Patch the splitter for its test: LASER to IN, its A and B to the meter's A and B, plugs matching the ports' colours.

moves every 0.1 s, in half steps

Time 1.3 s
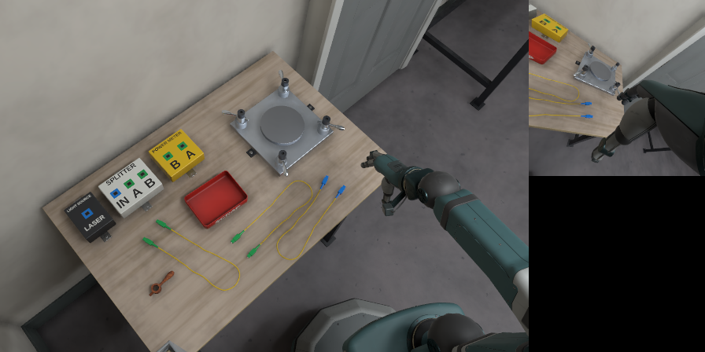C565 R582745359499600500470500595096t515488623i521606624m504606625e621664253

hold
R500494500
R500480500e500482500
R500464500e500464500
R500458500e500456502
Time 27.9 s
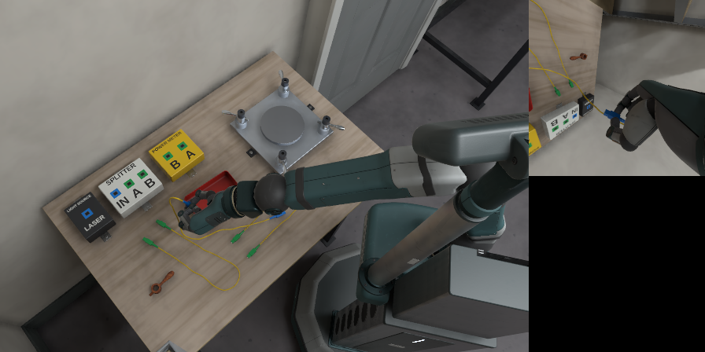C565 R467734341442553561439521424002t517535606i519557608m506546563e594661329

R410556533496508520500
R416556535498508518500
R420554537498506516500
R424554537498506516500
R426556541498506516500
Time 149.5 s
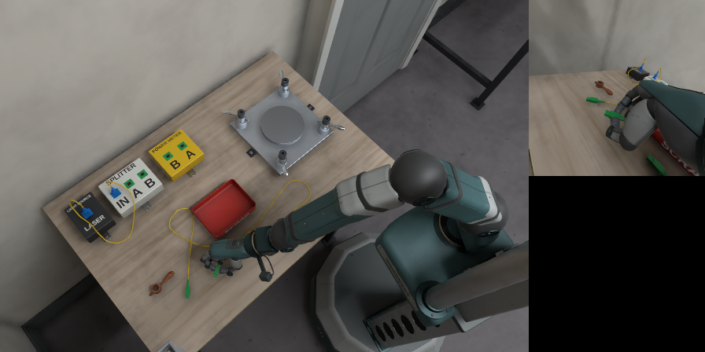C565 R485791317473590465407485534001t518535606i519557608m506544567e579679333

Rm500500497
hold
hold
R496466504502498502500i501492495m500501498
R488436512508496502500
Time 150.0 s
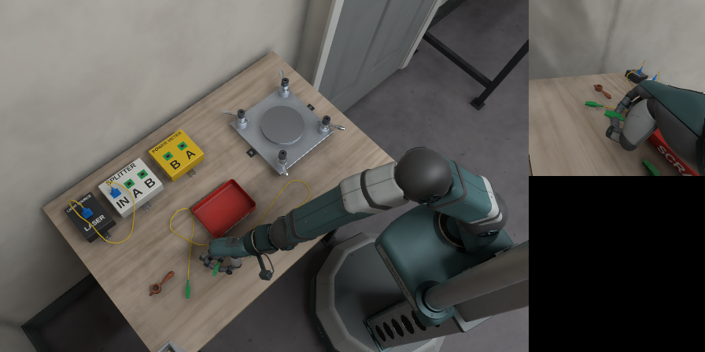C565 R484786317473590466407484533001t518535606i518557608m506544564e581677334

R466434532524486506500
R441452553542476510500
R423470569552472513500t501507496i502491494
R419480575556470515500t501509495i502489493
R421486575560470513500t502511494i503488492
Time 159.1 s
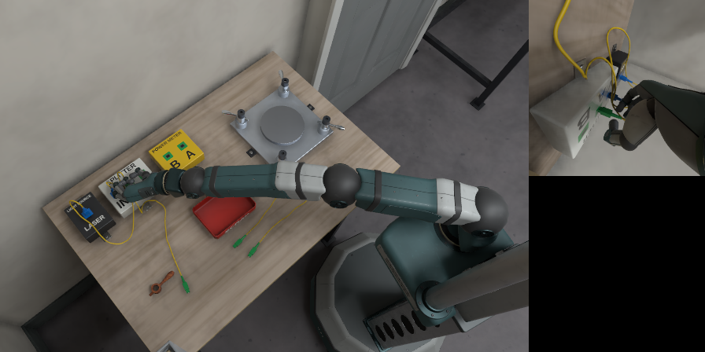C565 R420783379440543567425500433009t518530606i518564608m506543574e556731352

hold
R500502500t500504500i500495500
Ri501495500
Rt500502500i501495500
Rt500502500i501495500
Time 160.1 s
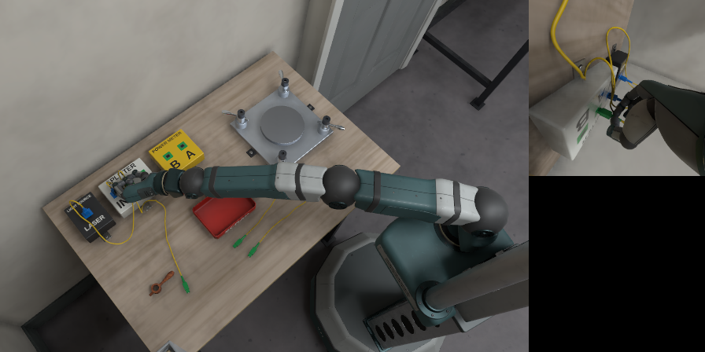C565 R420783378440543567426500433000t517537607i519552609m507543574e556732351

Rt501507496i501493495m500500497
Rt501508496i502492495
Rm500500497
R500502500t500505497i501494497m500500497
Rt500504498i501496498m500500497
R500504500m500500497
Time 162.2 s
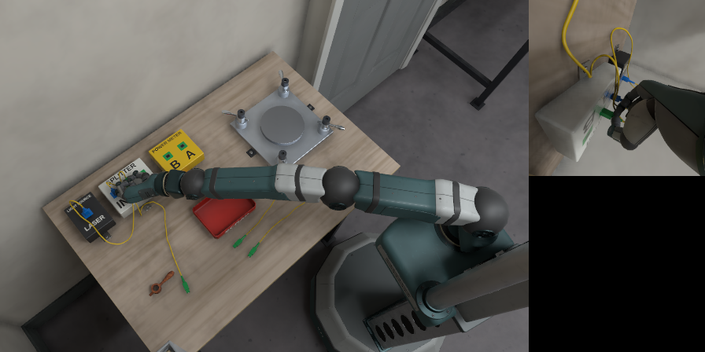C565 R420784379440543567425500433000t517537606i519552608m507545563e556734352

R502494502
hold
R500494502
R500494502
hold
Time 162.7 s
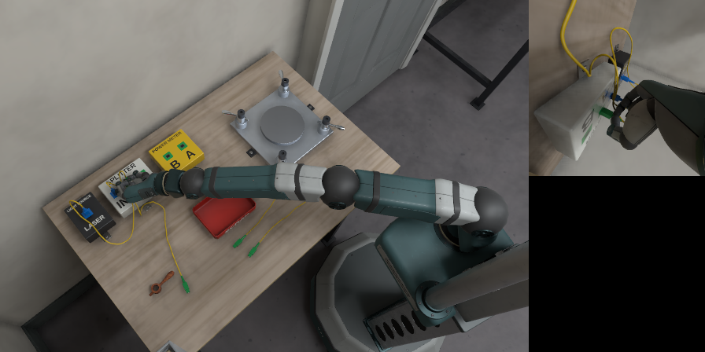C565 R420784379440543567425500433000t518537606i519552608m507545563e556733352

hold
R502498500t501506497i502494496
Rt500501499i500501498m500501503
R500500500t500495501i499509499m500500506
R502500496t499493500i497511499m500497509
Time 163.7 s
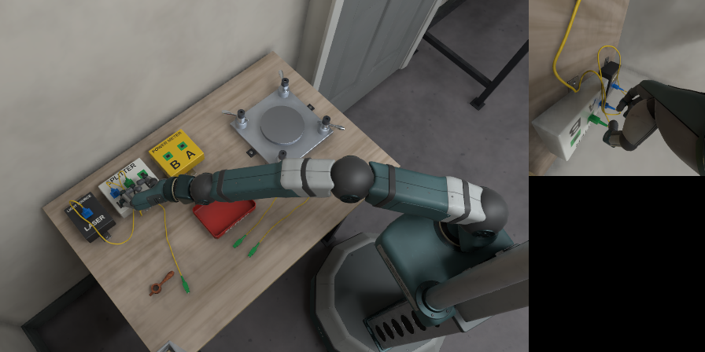C565 R427778371438543565428500431012t518528606i518566607m506544574e558716349

R536462460498496498500
R524474474500496500500
R508492492
hold
hold
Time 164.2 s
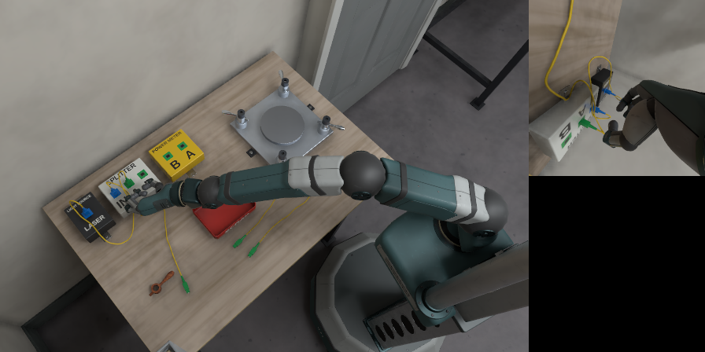C565 R431774366436543564429500430012t518528606i518566607m506543574e561706347

R526500492484506498500
R550502485466512494500t500503499i500498499m500500499
R572502479452518492500t499500500i499500500m501500500
R588506475442524489500t500503499i500497499m500500499
R596508473438528489500t501505498i501495498m500500497
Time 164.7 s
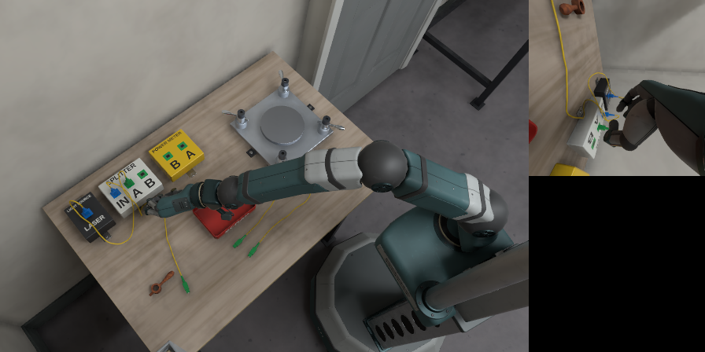C565 R449776360449569551419480445009t517529606i518564607m506543573e568693346

R600508473436532489500t501507498i501493498
R600510473436534487500t500498501i500502501m500500502
R600510473438536487500i499504502m500500502
R600510473438538487500m500500502
R602512475440540485500m500500501
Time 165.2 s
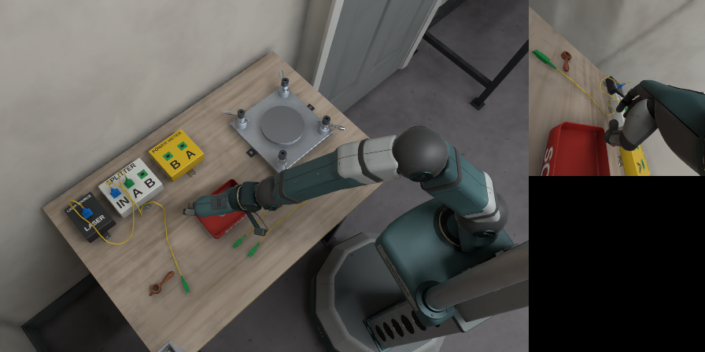C565 R477780352469593517405470490010t518529606i518565607m506543573e581677344

R602514475440542485500
R602514473442542485500
R600514473446542487500
R594516475450542487500
R572526481462534490500
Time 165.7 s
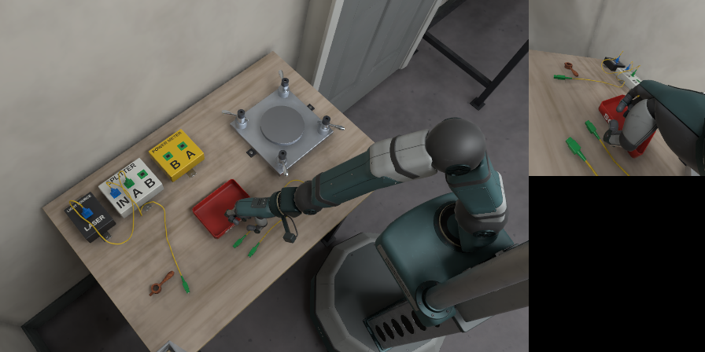C565 R503784344478595479408487538010t518529606i518565608m506543574e593667343

R548538486476522492500
R524550492488512496500
R508550498496504498500
R502532500
R500512500
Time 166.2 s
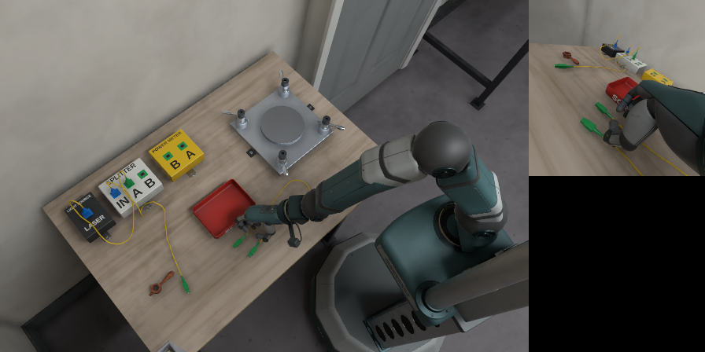C565 R508794342479594473411493545010t518529606i518565608m506543574e588670343

hold
hold
hold
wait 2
R476504486498498498500
R454512472498494496500
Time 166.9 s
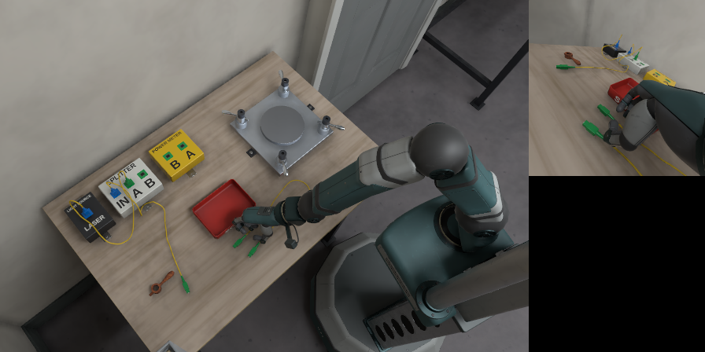C565 R505795340480594472411494544010t518529606i518565608m506543574e587671343

R446516465498494496500
R452518468498494496500
R468522478
R486526490
R502520504
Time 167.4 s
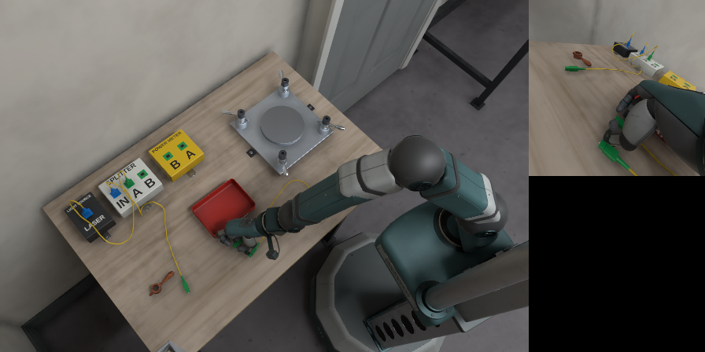C565 R496800334483594470409497541010t518529606i518565608m506543574e579678340

R512512514500502500500
R516508518500504502500
R516502518500504502500
R512502512
R504502506500502500500
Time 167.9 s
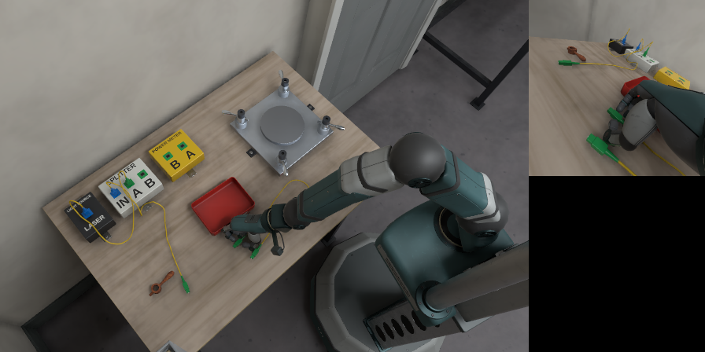C565 R499802338482594471410497544010t519529606i518565608m506543574e579678342

hold
Rt499504501i501495500
hold
hold
Rt499503500i500495500
Ri500495500
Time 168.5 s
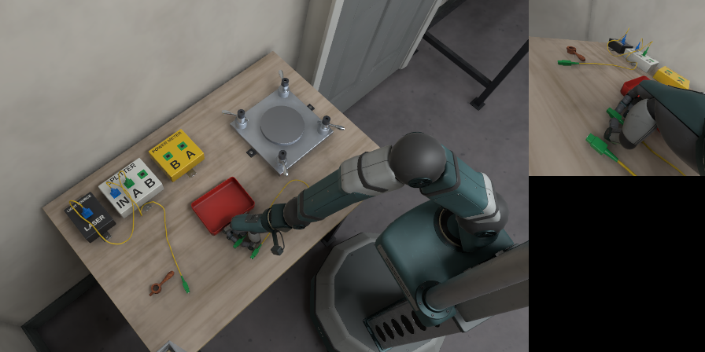C565 R499802338482594471410497544004t518533606i518560608m506543574e579678342

Rt499502500i500495500
Rt500501499i501498498
Rt501508496i502492495m500500497
Rt501514492i503487491
R500500500t501515492i502486491m500500497
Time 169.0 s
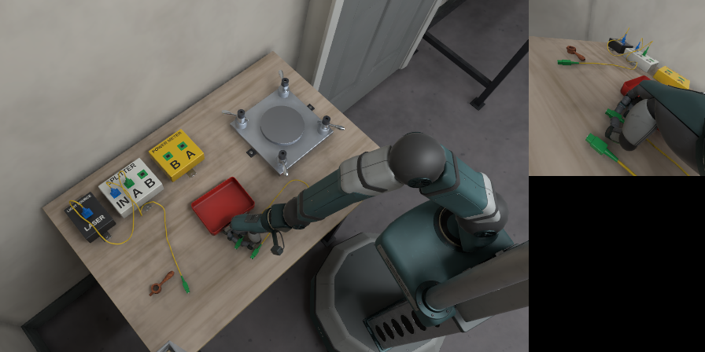C565 R499802338482594471410497544001t518534605i519557607m506543572e579678342

R500496500m500500497
R500478500t501514493i502486492m500500497
R500458500t501509496i500490495m500500497
R500448500t501506497i499492496m500500497
R500450500m500500497
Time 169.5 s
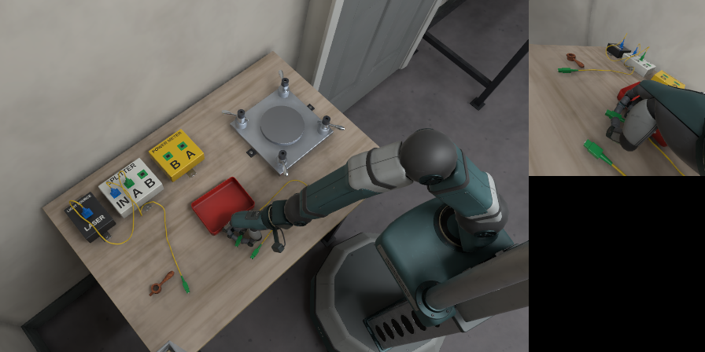C565 R499795338482594471410496544001t517535606i519557608m506543568e584674342

R500470500t502507497m500500497
R500490500m500500497
hold
hold
R500466498502496500500m500501499
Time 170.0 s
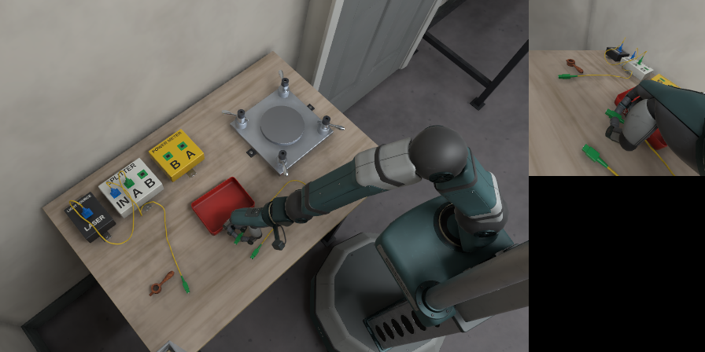C565 R499791338482594471410497544001t518534606i518557608m507543564e587672342

R498436494506492502500
R496434486518478506500
R492452476530464510500
R490470470538456514500
R490482466542454516500
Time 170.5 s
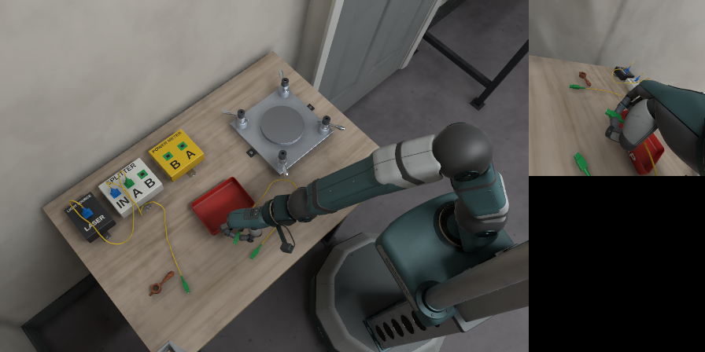C565 R497777334480597486403483519001t518534606i518557608m506544563e595666339

R492490466542454518500
R492492466544456518500t501508496
R492492468544458518500t501507497m500501499
R494492466546458518500
R494492466546460520500
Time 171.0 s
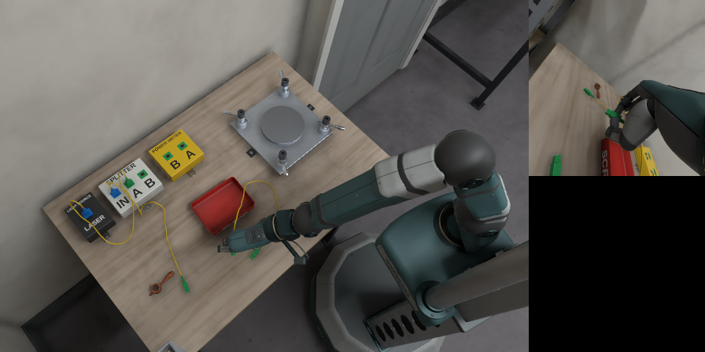C565 R495775327464592515410470469002t518534606i518557608m506545562e595666336

R492492466546462520500t501508496i502492495
R494494468548462522500t501510495i502490494
R494494468550464523500t501508496i502492495
R494494468550466525500t501510495i502490494
R494494468550468525500t501507497i502493496
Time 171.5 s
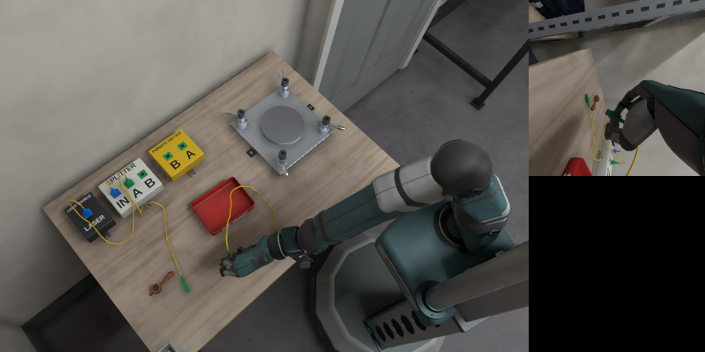C565 R492772319438570536433477429002t518534606i519557608m506545562e593667332

R492496470550470527500t501509496i501491495
R492496472548472526500t501507497i500493496
R494496476544478524500t501509496i500491495
R496496480536482520500t501507497i501493496
R498498488520490512500
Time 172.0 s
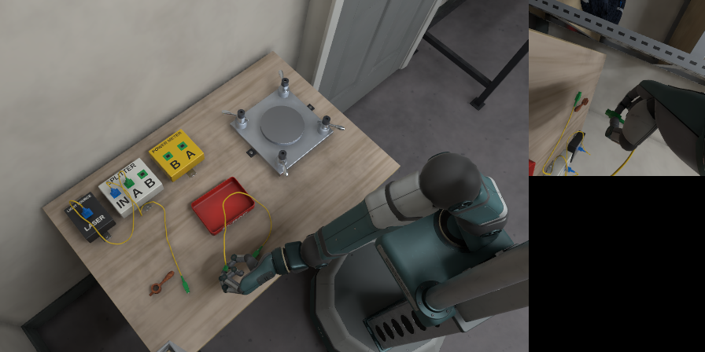C565 R489769313417537541455498411002t518534606i518557608m506545562e588671328

hold
hold
R500500500500500500500
R500500500
B500500499
B500500491
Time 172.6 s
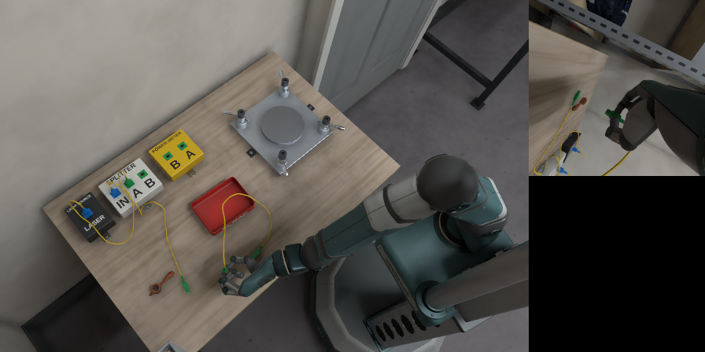C565 R489769312415534541456500410002t518534606i519557608m506545562e588671327

B500500476
R500500502 B500500459
B500500446
R500500502 B500500436
B500500431
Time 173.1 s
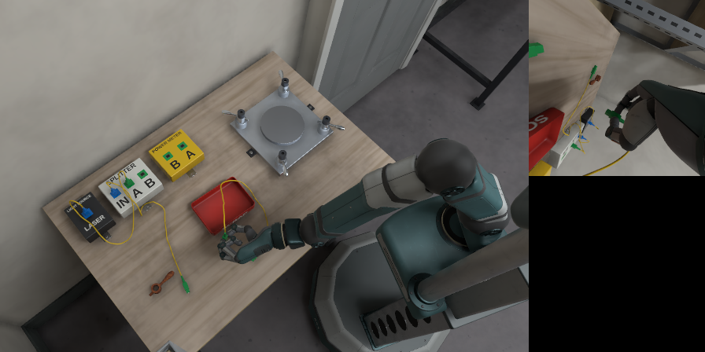C565 R489769337423534554443500418002t518534606i519557608m506545562e589671337

R502498502 B500500432
B500500436
B500500445
R500500500 B500500459
B500500476
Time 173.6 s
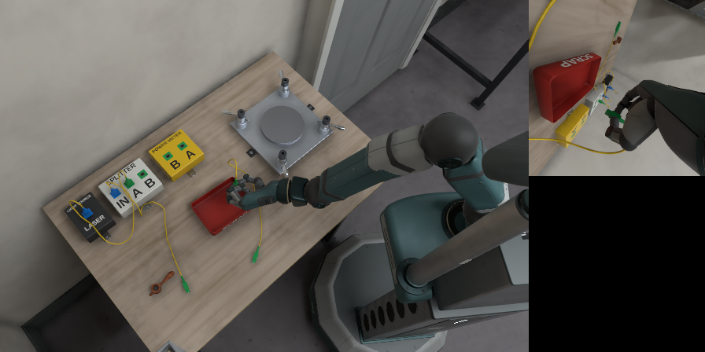C565 R495769372436534569426500433002t518534606i519557608m506545562e593671349

R500500498
R500500498
hold
R500500500
hold
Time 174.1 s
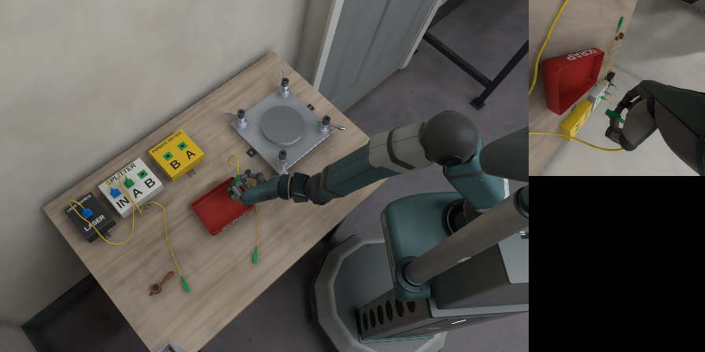C565 R496769374437534570425500433002t518534606i519557608m506545562e593671350

hold
hold
R462500506
R420500511502500498500
R394500515502498496500t502508496i501492494
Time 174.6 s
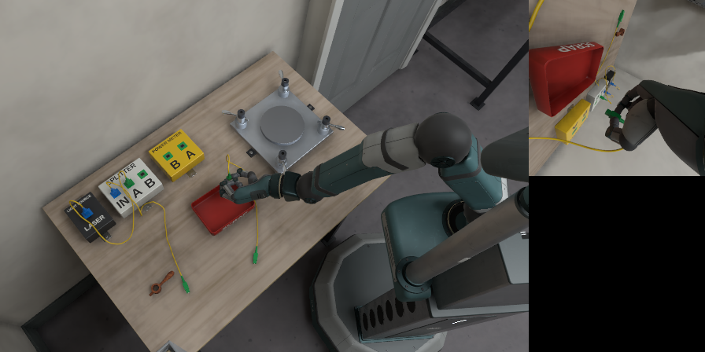C565 R488769375437534570426501433002t518534606i519557608m506545562e590674350

R384498517502498496500t502510495i502490493
R380498517502498498500t502512494i502489493
R378500517504498498500t501514493i502487492
R378500515t502515492i501486490
R380498513502498498500t502517491i502484489
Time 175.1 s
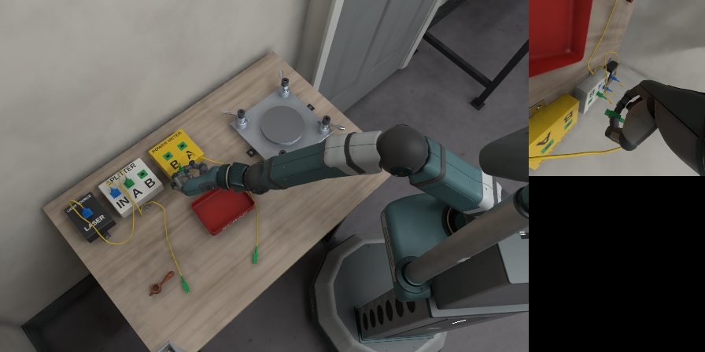C565 R456769380438534570426504433001t519534606i520556608m506545562e576690352

R390502513502498498500
R404506513i503483489
R424512517502500500500t502518490
R442518517
R462524514500500500500
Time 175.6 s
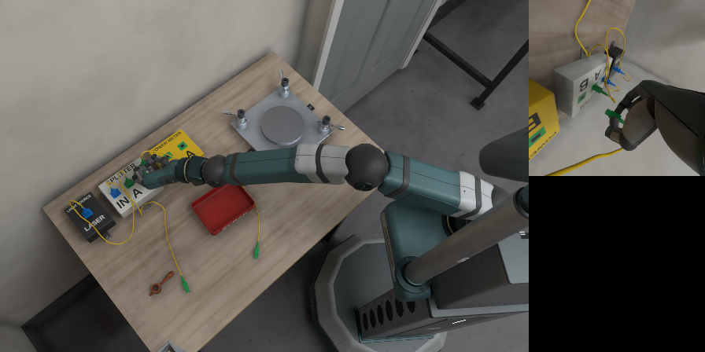C565 R432772385438534571426506433002t519534607i518556608m506545562e565714354

R478526508
R490518504t502516491i503485490
Rt502512494i503488493
Rt502508496i502492495
hold
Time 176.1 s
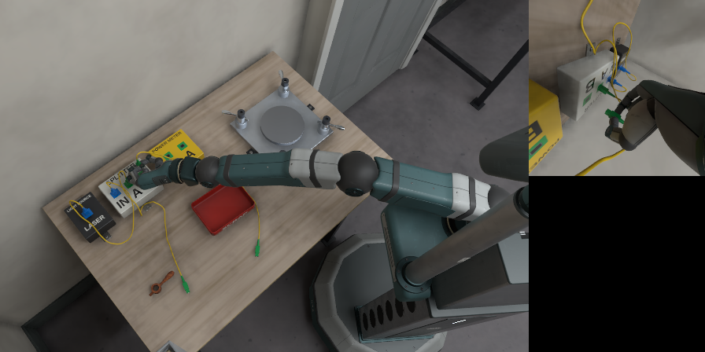C565 R429775386438534571426506433002t519534607i518556608m506545562e563722355

R500500500500500500500t501508496
hold
hold
hold
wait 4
R500502500
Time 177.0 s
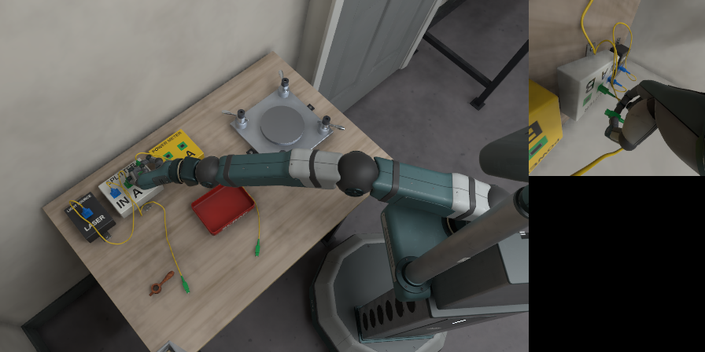C565 R429776386438534571426506433002t519534606i520556608m506545562e563722355

R500518500500500504500
R502534500500500506500
R502540500500500506500
R502534500498500506500
R500524500498500506500
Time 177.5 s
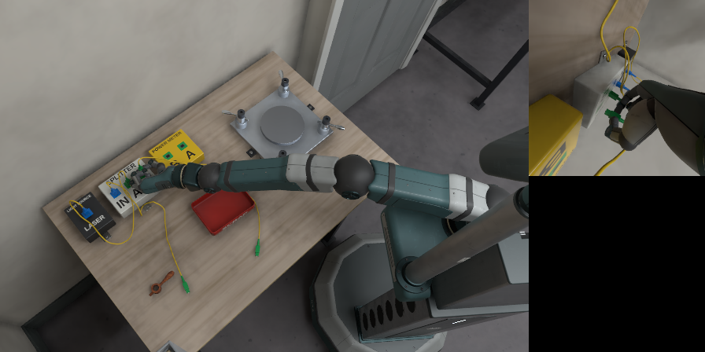C565 R429783386437532571426503433002t519534606i520556608m506545562e563727355

R500514500
R500508500
R500504500
R500504500
hold
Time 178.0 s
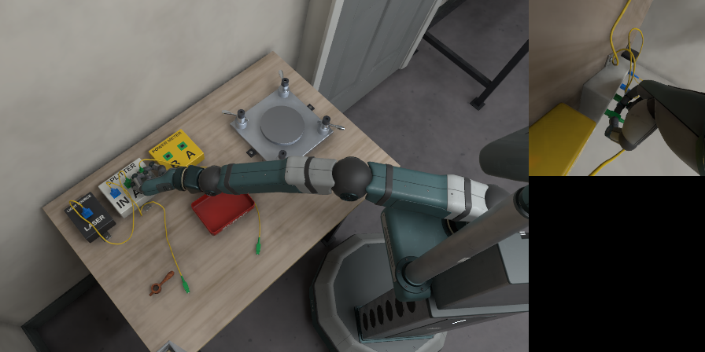C565 R429786386437531571425501433002t519534606i520556608m506545562e562729355

R500502500
R500504498
R498504498
R498504498
R498502498t502510495i501490494
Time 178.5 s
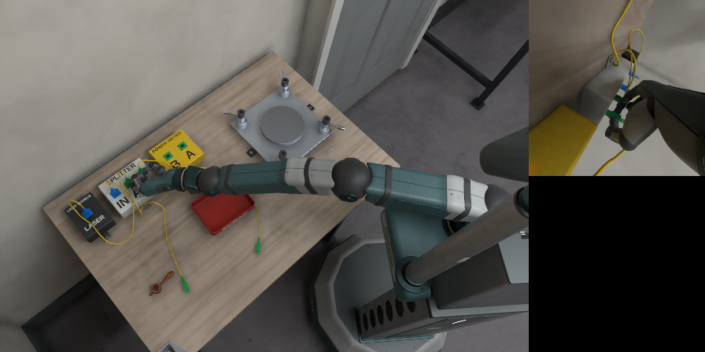C565 R429786386437531571426501433002t519534606i520556608m506545562e562730355

R498502500t502512494i501488493
R498504498t503514493i502487492
R500504496t503515492i502485490
Rt503517491i501484489
R498502500t504518490
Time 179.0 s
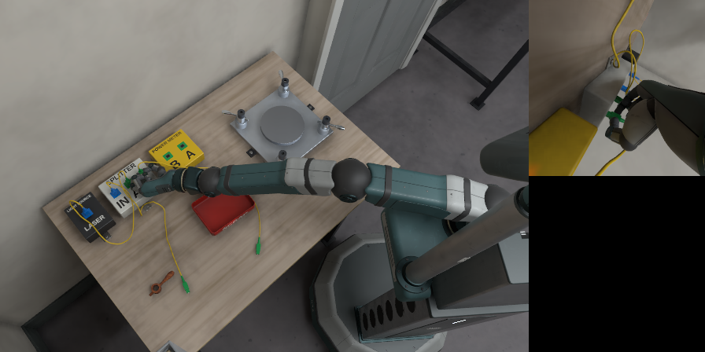C565 R429787386437531571426501433002t518534607i519556608m506545562e562731355

R498502502
R500502502
hold
hold
hold
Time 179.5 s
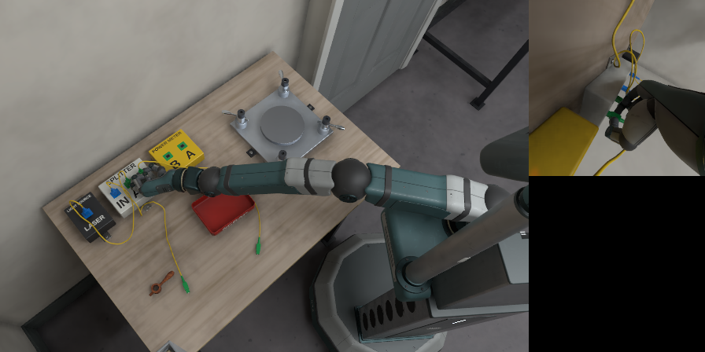C565 R429787386437531571426502433002t519534607i519556608m506545562e562731355

hold
hold
R500502500502500500500
R500504500504498500500t504525484i506478483m500500501
R500506498508498500500t504527482i506477481
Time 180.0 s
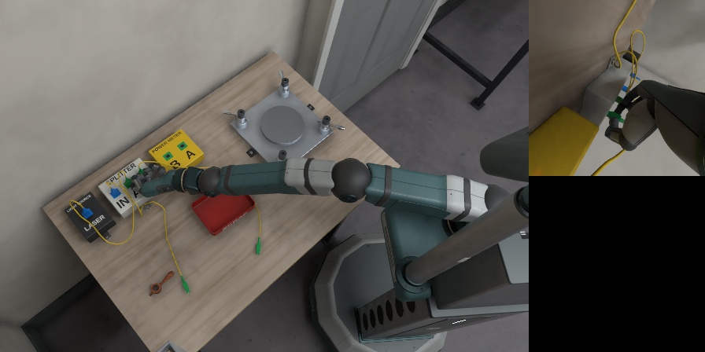C565 R429787386437530571426503433002t519534607i519556608m506545562e562731355

R500508498508498500500t504528481i506476480
R500510498508498498500
R498512500506498498500
R498512500498500500500
R500512500490502502500
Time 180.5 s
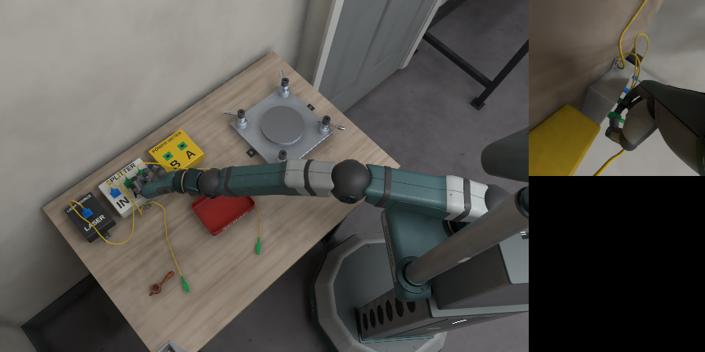C565 R429787385436527572427506432001t518534607i519556608m506545563e562732355

R500512502496502500500
R500512502504498498500
R500512502500500500500
R500512502490504502500
R500512504488504502500
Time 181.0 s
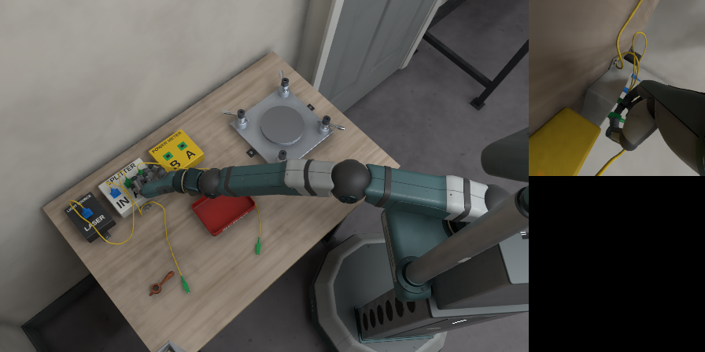C565 R429787386436529571426502433001t518534607i519556608m506545563e562732355

R500512504492502500500
R500512502496502500500
hold
hold
hold
R500508502t505524484i506478483m500500499
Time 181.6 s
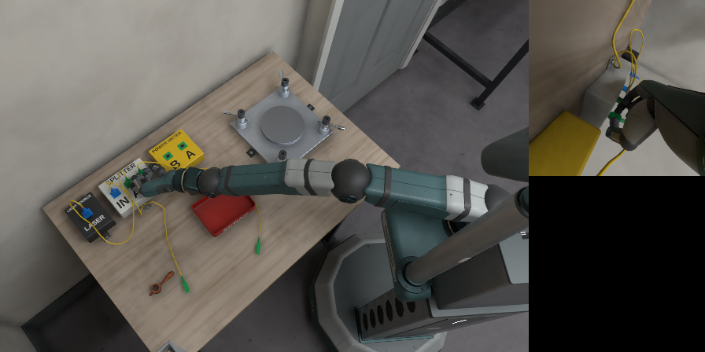C565 R429787386437531571425499434001t518534607i519556608m506545563e562732355

R500506500t504518490i504484489
R500504500t501506497i501494497m500500499
R500502500t500499500i500501500m500500501
Rt500497500i500503500m500500501
R500498500500500500500t500494501i499506500
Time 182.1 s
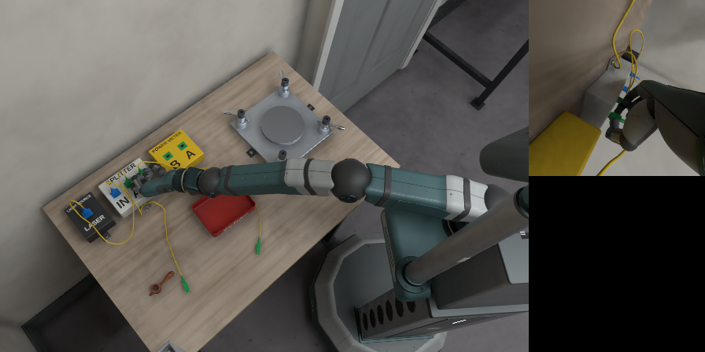C565 R429787386437532571425499434003t518533607i518557609m506545563e562731355

Rt500493500i499509499m500499505
R500494502t500496499i499506499m500500506
R500486502498500500500t500501499i499505500m500500506
R500480504498500498500i499504501m500500506
R500476504i499504501m500500502
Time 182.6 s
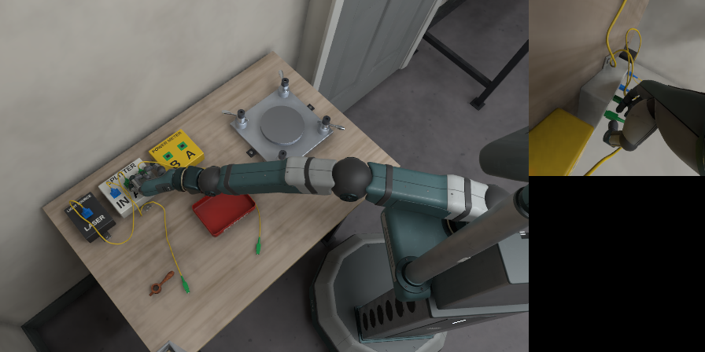C565 R429785386437533571425500434011t518529607i518564607m506545570e562729355

R502480506498502498500m500500502
Ri500499500m500500502
R502496502500500498500m500499503
Rm500499501
R500498500500500500500i500499500m500499501
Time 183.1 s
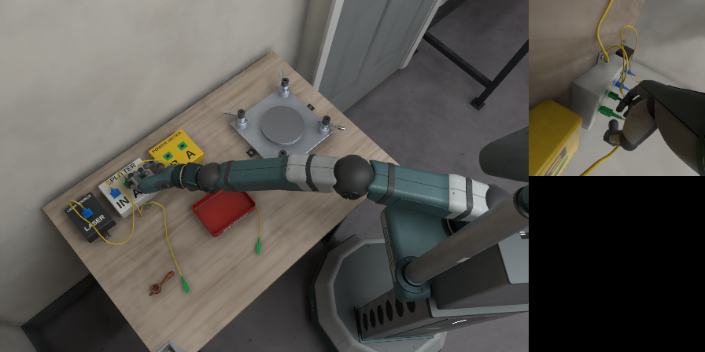C565 R429783386438534571425500434010t518529606i517565608m507544574e563727355

hold
hold
Rt500505500i501495500
R498500498
R498502498i501495500
R500504498i500495500
